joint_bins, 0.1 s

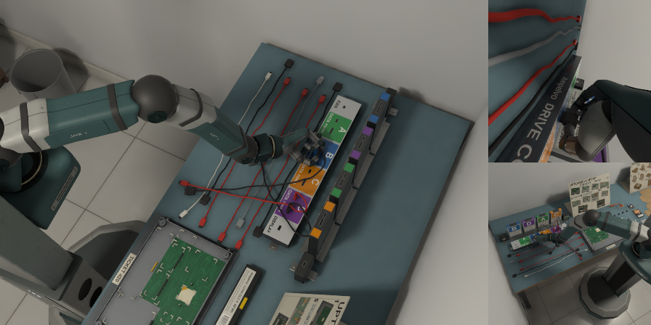R joints 54 81 77 -47 -66, 464 -593 45, -5 -86 -51, 99 -12 10, 7, tips 13 32 106, 18 62 108, 6 45 63. Torso joints 769. Base. Camera -230 -755 1431, 39 23 -89, 38 -92 -7

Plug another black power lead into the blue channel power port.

128 125 130 133 124 0 127 126 131 127 130 131 128 128 128 128 128 128 128
